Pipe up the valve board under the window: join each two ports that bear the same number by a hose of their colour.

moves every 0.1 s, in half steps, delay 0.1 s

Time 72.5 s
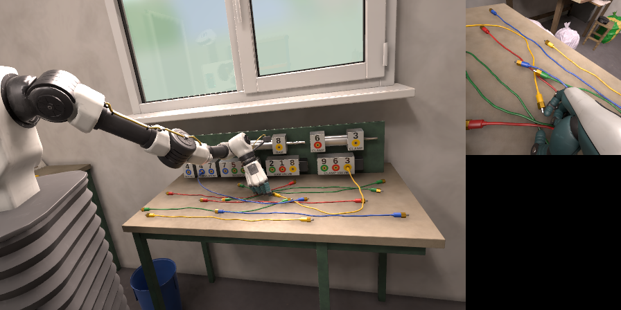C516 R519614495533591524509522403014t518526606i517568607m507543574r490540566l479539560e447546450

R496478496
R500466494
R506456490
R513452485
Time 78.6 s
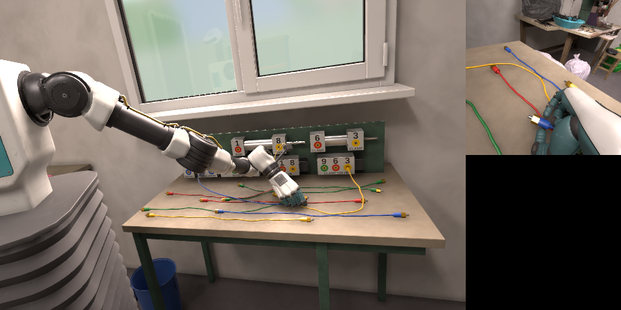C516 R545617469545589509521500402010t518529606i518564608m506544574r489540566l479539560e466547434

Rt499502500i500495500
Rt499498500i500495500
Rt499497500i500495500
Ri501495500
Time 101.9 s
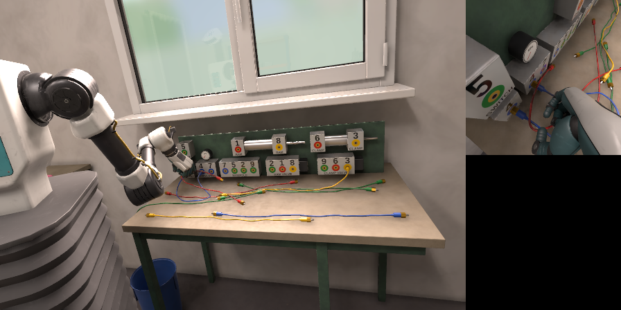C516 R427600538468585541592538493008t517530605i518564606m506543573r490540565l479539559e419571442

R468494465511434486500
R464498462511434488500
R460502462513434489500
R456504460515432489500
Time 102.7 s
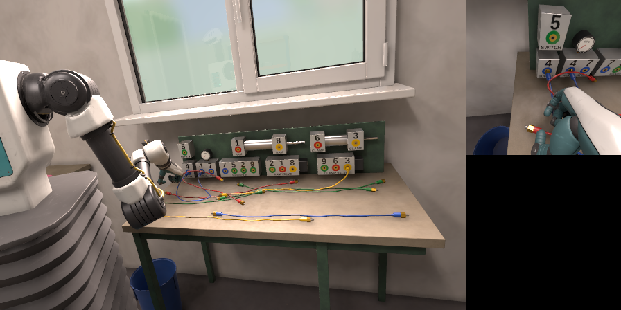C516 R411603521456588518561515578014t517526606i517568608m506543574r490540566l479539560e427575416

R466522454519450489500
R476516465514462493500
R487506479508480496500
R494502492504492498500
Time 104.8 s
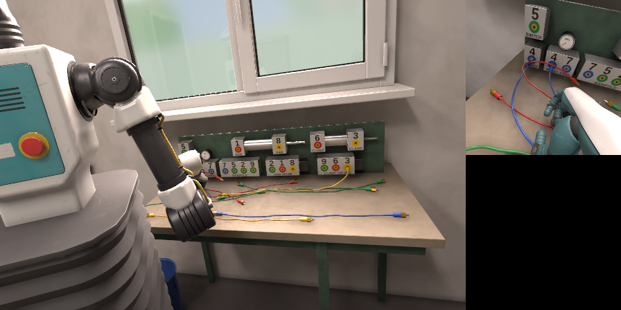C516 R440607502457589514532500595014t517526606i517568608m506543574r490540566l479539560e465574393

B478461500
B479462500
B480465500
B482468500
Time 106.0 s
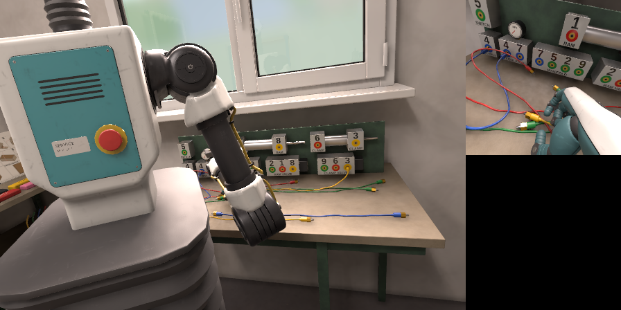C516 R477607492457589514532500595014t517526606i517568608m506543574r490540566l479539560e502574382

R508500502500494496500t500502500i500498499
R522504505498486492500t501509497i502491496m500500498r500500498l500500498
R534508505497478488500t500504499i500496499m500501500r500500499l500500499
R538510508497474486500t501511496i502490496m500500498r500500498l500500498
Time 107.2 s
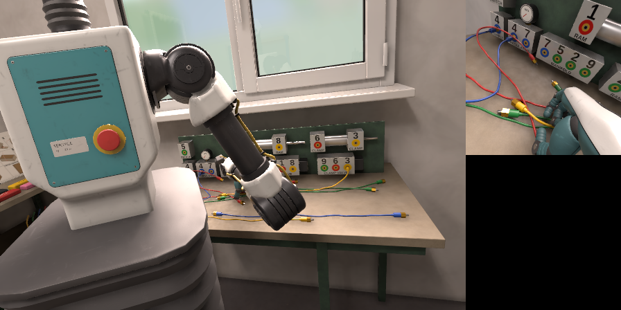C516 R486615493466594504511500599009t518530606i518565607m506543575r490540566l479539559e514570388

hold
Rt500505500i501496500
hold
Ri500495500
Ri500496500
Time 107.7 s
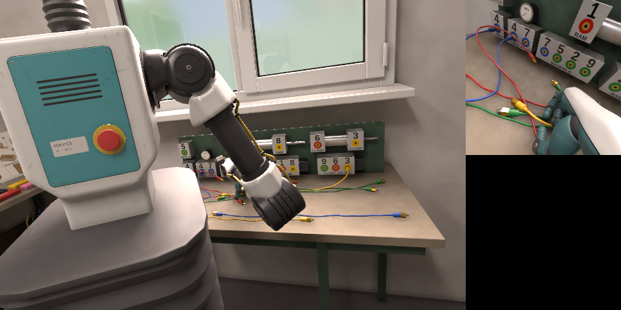C516 R486615493466594504511500599006t518532606i518563607m506543575r490540566l479539559e514570388

Ri500496500
Rt500501500i501495500
Rt500502500i501495500
Rt500503500i501495500
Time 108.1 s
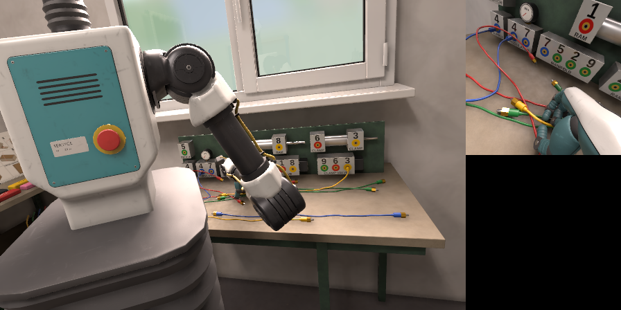C516 R486615493466594504511500599000t518535606i519557608m506543575r490540566l479539559e514570388

Rt500503500i500495500
Rt500503500i500495499
Rt500503500i501495499
Rt500505499i501495498
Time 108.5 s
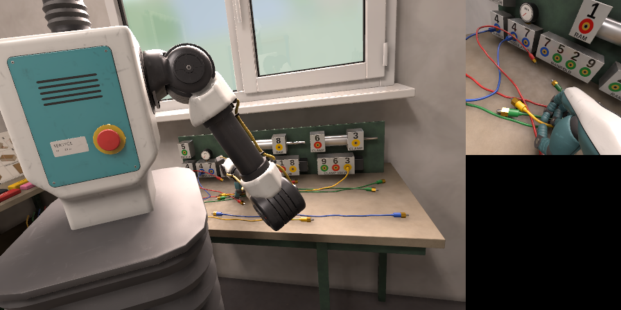C516 R486615493466594504511500599000t518537607i519553608m506543575r490540566l479539559e514570388

Rt500502498i501497498
Rt500506496i501493496m500500498r500500498l500500499
Rt501510494i502490493m500500497r500500497l500500497
Rt501511494i502490493m500500497
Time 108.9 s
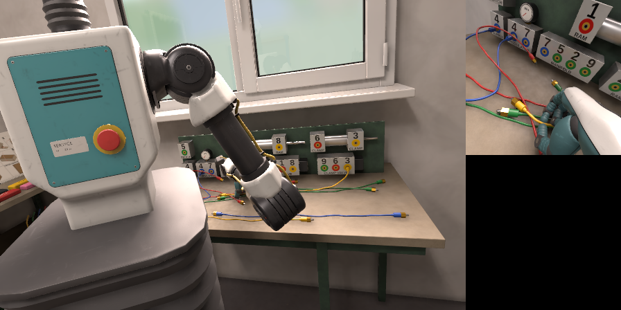C516 R486615493466594504511500599000t518537607i520552609m506543574r490540565l479539559e514570388

Rm500500497r500500497l501500497
Rm500500497r500500497
Rm500500497l501501498
Rm500500497r500500497l500500498
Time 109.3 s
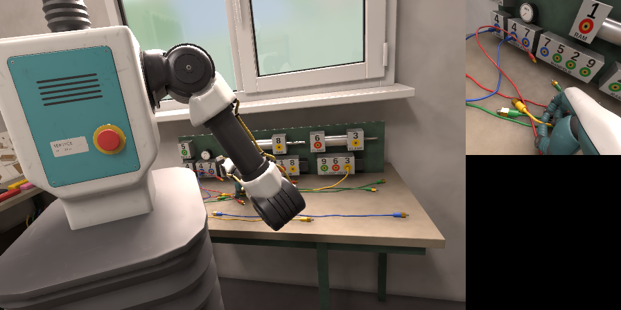C516 R486615493466594504511500599000t518537606i519552608m506544570r490540561l479539555e514570388

Rm500500497l500500498
Rm500500497r500501497l500500498
Rm500500497l500501498
Rm500500497
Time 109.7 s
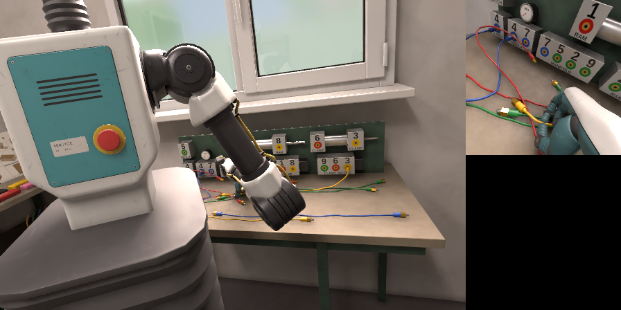C516 R486615493466594504511500599000t518537606i519552608m506544566r490541558l479540553e514570388

Rm500501498r500501499l500501499
Rl500501499
R500498500m500501499r499501499
Rr499501499
hold
Rr500501499
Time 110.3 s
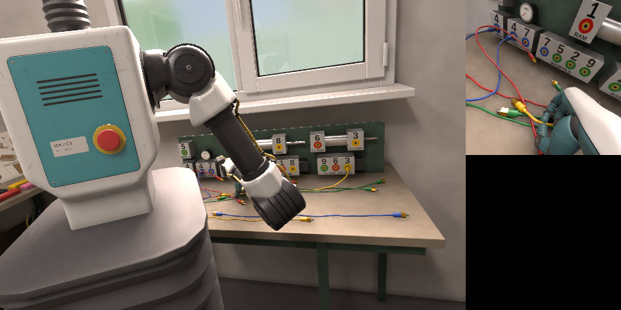C516 R486615493466594504511500599000t518537606i519552608m506545563r490542556l478542551e514570388

hold
R498492498
R500482496
R502468496
R506458494
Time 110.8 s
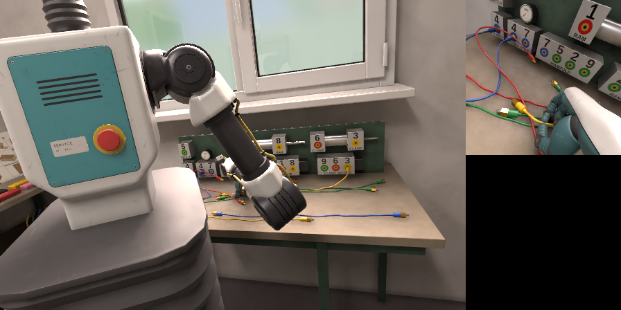C516 R486614493466594504511500599000t518537606i519552608m506545563r490543556l478542551e515569387

R515456485500504500500
R525460473500512498500
R538472460500522498500
R546486448500530500500
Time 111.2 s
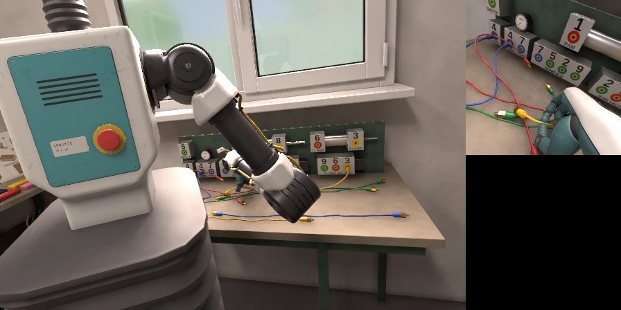C516 R490606490466594505514500599000t518537606i519552608m506545563r490543556l478542551e523564385

R553498440500536500500
R555502438500538500500
R553502440500538500500
R553502440500538500500
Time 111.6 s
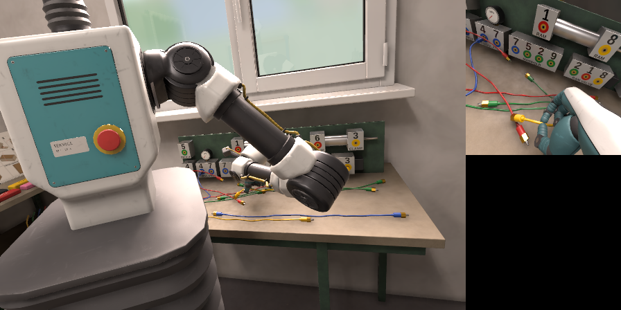C516 R498605481468594511533500594000t518537606i519552608m506545563r490543556l478542551e535553376

R551504442500538500500
R550508444500536500500
R542516456500528502500
R531526469500518500500
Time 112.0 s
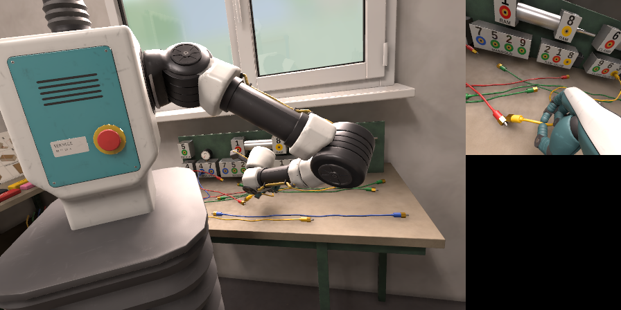C516 R510606469473594520558500582000t518537606i519552608m506545563r490543556l478542551e545539370

R519534483500510500500
R510536490
R506532494
R504524496
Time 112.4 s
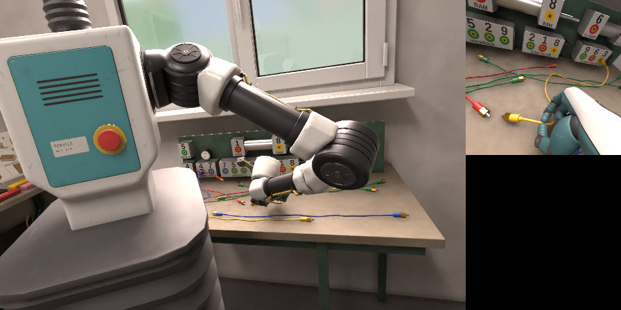C516 R516612464474594522565500576000t518537606i519552608m506545563r490543556l478542551e543540365

R502514498
R500506500
hold
hold
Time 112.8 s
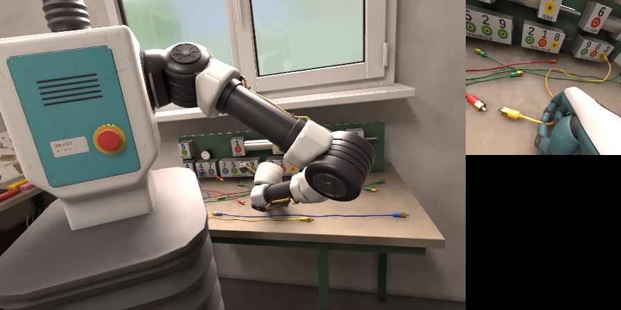C516 R517616463474594522565500576000t518537606i519552608m506545563r490543556l478542551e540543363

R498498502
hold
Rt500506496i501496496m500500502r500499502l500499501
Rt499497500i499507499m500499504r500498506l501498506
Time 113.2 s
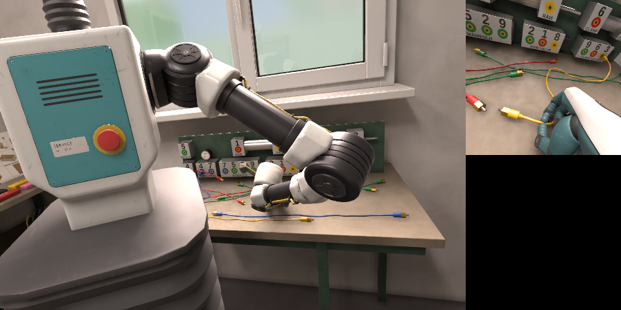C516 R517616463474594522565500576000t518537606i519552608m506545563r490543556l478542551e540543363

Rt499490502i498515500m500499509r500497507l501498505
Rt499488501i498515500m500499505r500499507l500499503
Rt500491500i499510500l500500502
Rt500497499i499503500m500500504r500500502
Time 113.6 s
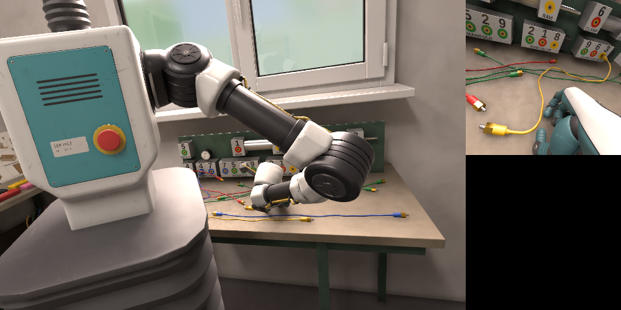C516 R517616463474594522565500576012t517528607i517566607m506544570r490540564l478539556e540543363

Rr500500502l500500502
R498496500i500499500l500500502
R498488502
R496478502l501500501
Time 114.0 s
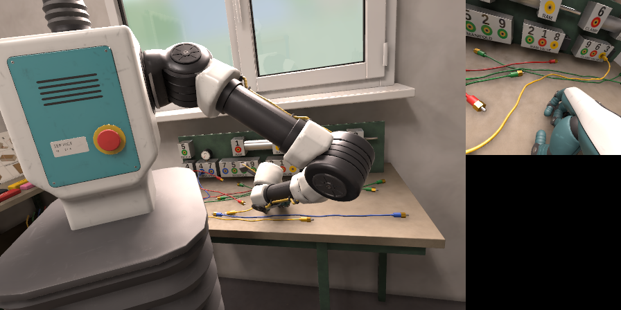C516 R517616463474594522565500576014t517526606i517568608m506544574r490540566l478539558e540542363

R488468503502500502500
R478462503504502504500
R462464502508504508500
R448468504509506512500
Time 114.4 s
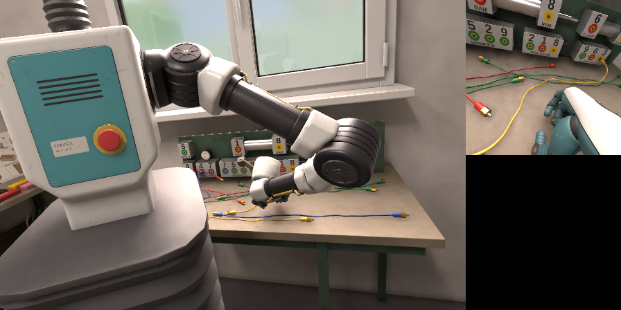C516 R514610464473593524565500576014t517526606i517567607m506544574r490540566l479539559e544538365

R448478504509506512500
R458484504508506508500
R476492503504504504500
R488496503
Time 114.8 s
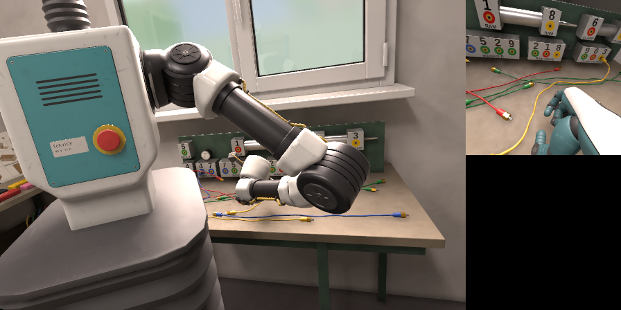C516 R505606464467589531568500573014t517526606i517567607m506544574r490540566l479539559e536546359

hold
hold
hold
hold
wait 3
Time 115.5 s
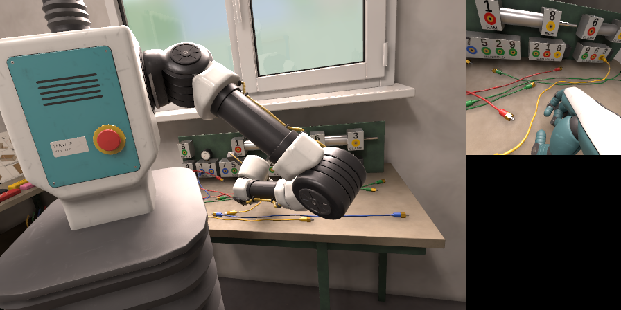C516 R505606464467589531568500573014t517526606i517567607m506544574r490540566l479539559e534547358

R482502499496484500500
R468504495494468498500
R450506488492448496500
R443504483492438494500
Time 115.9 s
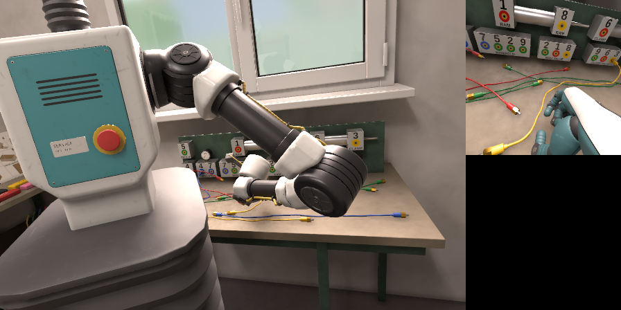C516 R502607464465590526561501579014t517526606i517567607m506544574r490540566l479539559e534547359

R437500481496430494500
R437494481500432496500
R447492484504442498500
R460492488506458498500
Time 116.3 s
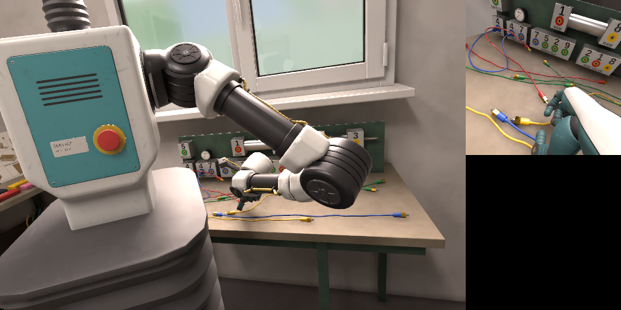C516 R489607459461592505517502599014t517526606i517567607m506544574r490540566l479539559e537544361

R478494493504476500500
R488496497
hold
hold
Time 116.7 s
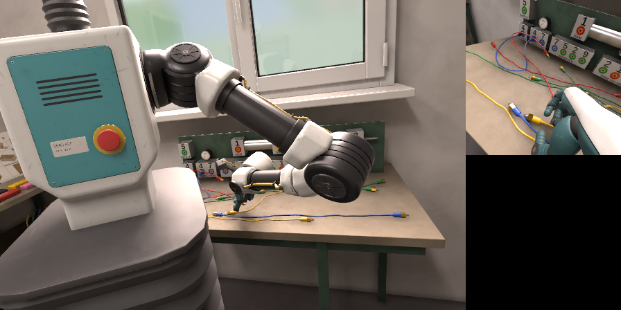C516 R486607457460592501502499600014t517526606i517567607m506544574r490540566l479539559e540543362

hold
R494508510500500502500
R489520516500500504500
R483532523498500506500
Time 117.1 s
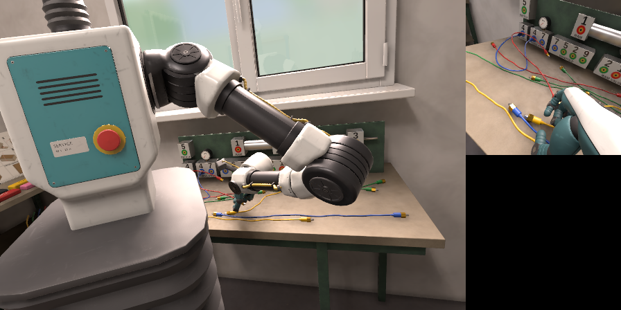C516 R485608458459591502502499600014t517526606i517567607m506544574r490540566l479539559e539544362

R481536525498498508500
R485536521500498508500
R491532512500500504500
R496524504
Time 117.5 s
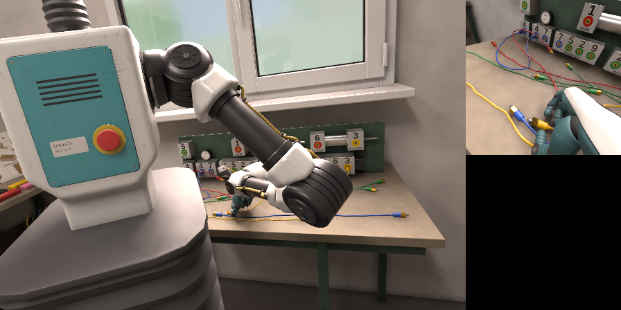C516 R482614462455589500501500600014t517526606i517567607m506544574r490540566l479539559e530554363

R498514502
R498506500
hold
hold
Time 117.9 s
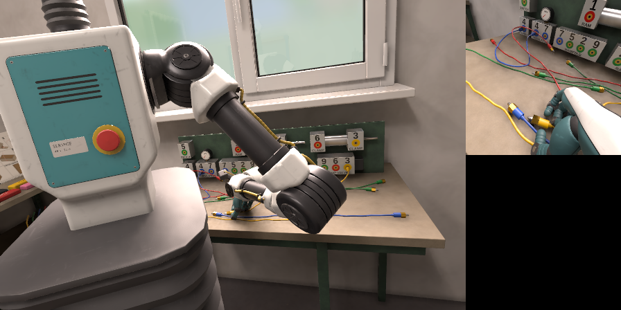C516 R482617462455589501502500600014t518527605i517567607m506544574r490540566l479539559e527556363

Rt499499502
hold
Ri501495500
Rt500499501
Ri501495500
Ri500495500
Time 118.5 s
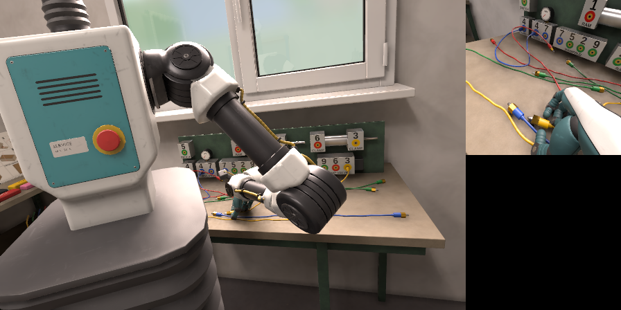C516 R482617462455589500502500600012t518527605i518563608m506544574r490540566l479539559e527556363

R498504500i500495500
Ri500495500
Ri500495500
Ri500495500
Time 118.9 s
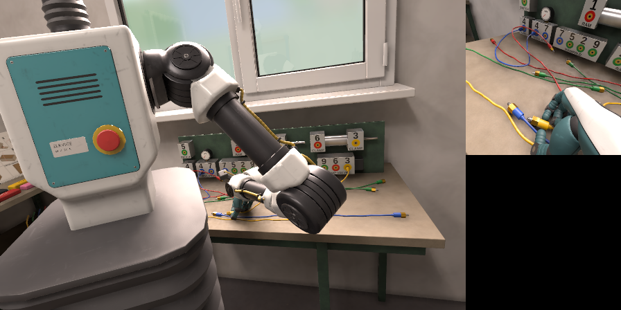C516 R482617462455589500502500600009t518527605i518558608m506544574r490540566l479539559e527556363

Ri500495500
Rt499499501i501495499
Ri501495499
Rt500504500i501496498r500500499
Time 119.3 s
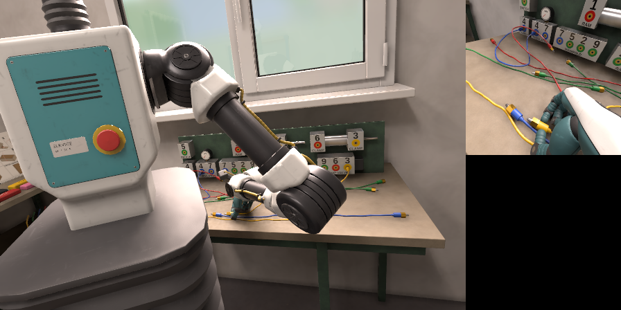C516 R482617462455589500502500600007t518527605i519553608m506544574r490540566l479539559e527556363

Rt500513497i502489493m500500497r500500497l500500498
Rt502521492i504483486
Rt502523489i505479483m500500497r500500497l501500497
Rt501522488i505477482m500500497r500500497
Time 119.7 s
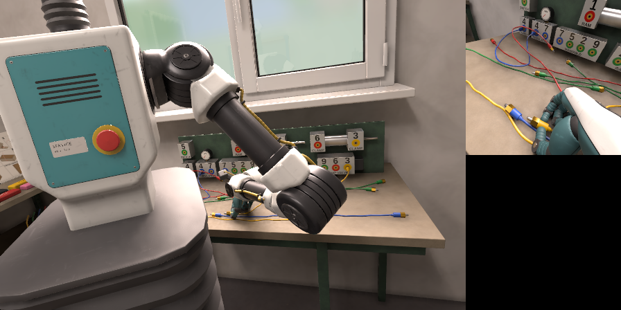C516 R482617462455589500502500600002t519531606i519553609m507544571r490540564l479539557e527556362

Rt501522487i506477481m500500497r500500497l501501498
Ri506476480m500500497r500500497l500500498
Rt501522486m500500497r500500497l500500498
hold
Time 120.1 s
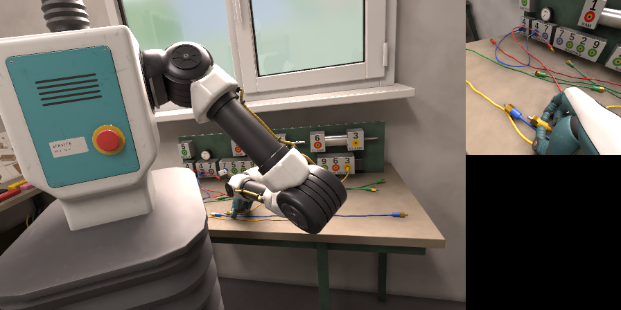C516 R482617462455589501502500600001t519533607i519554609m507544568r490540560l479540554e527556363

Rm500500497r500501497l500501498
R498498502t502526481i507472474m500500497
R498488502t502527480i508471472l500501498
R498468502t502528479m500501498r499501499
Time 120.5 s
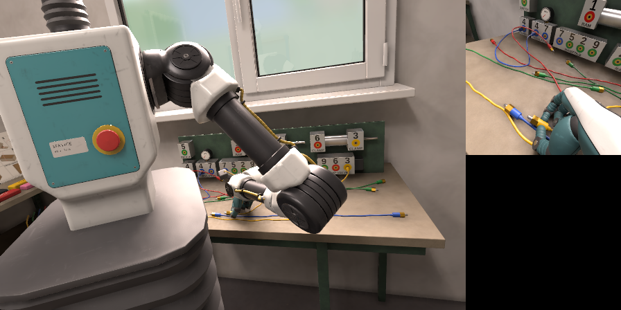C516 R482617462455589500502500600001t519533607i519554610m507544564r490541557l479541552e527556363

R500446502498502500500l500501499
R521438515492512494500
R553446534489528487500r500502499
R582466554487540481500
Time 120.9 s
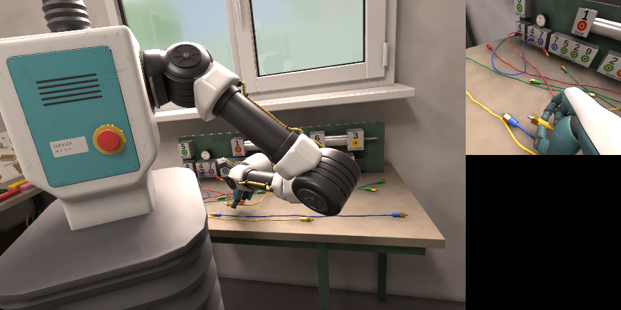C516 R485607464457590500507503600000t519535607i518555610m507545563r490541557l478542551e535550365

R599488564491546478500
R607500567495548478500
R611504563501548478500
R616500559503548478500
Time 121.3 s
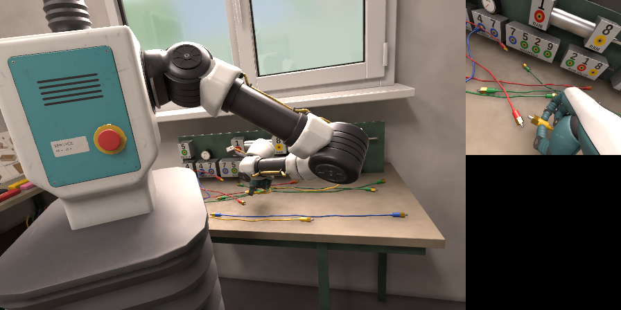C516 R505605476470595506537506593000t519535607i518555610m507545563r490543556l478542551e545542378

R616500553505546478500
R618494549507546478500
R620490545509548478500
R620484539509548478500
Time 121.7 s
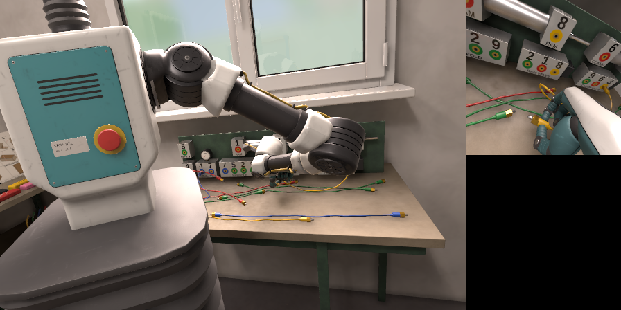C516 R529605487487598516564496577000t519535607i518555610m507545563r490543556l478542551e547541385

R623480533511548478500
R621476527513548481500
R621472519513550481500
R622468513515550479500
